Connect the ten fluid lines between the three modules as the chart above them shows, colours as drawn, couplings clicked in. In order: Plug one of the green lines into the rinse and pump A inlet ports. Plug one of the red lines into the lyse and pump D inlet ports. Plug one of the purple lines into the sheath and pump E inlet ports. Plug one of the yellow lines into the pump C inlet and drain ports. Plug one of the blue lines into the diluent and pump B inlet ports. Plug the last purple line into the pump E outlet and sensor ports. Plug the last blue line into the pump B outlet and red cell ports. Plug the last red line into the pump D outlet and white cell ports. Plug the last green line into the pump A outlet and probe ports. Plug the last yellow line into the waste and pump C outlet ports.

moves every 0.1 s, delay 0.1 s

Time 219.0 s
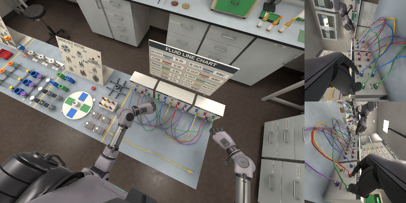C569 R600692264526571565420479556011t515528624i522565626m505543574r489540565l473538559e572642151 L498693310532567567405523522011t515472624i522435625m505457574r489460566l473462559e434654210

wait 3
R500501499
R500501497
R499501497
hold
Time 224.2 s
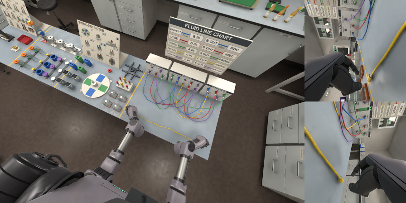C569 R590721244569563464560479578009t515530624i522564626m505543574r489540566l473538559e517653173 L451721310431563536470520407010t515471624i522436626m505456574r489460566l473462560e439653208

L501500500
hold
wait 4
R500501501 L500500501
hold
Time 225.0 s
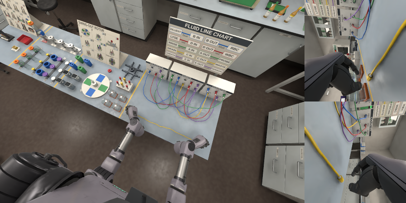C569 R590721244569563463560480577009t515530624i522564626m505543574r489540566l473538559e517653174 L451721310430562536470520407010t515471624i522436626m505456574r489460566l473462560e440653208

hold
hold
R500510501500498500500 L501510501499500500500
R499519502500496500500 L502520502
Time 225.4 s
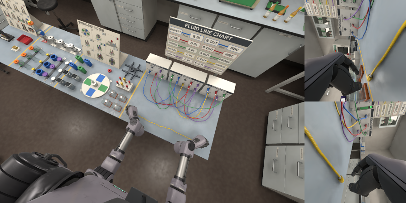C569 R590721244569563463560480578009t515530624i522564626m505543574r489540566l473538559e518653175 L451721310430562536470520407010t515471624i522436626m505456574r489460566l473462560e440653209

R500519502 L502520502
R500514501 L501515501
R500511500500499500500 L501511500
R500508500 L500508500
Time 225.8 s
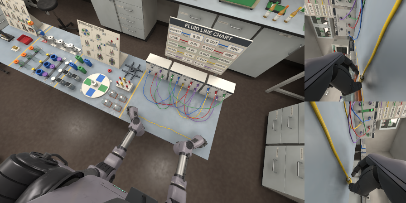C569 R590729245570563465557480580009t515530624i522564626m505543574r489540566l473538559e520654177 L452729311430562535470520407010t515471624i522436626m505456574r489460566l473462560e442654214

R500505500 L500505500
hold
Rt502499500 Lt502500500
Rt502502500i500498500 Lt502498500i500501500
